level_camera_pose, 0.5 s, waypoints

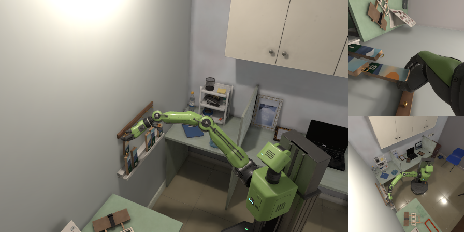R -278 1023 1282, -80 50 32, -37 1 -93, 44, tips 24 26 124, 21 82 125, 4 89 125, -10 38 59. Base. Camera 2050, 0 57 82, 100 -1 0
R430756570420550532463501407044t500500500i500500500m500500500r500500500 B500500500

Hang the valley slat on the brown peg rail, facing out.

R430756571420550533462501407029t500509498i500490499
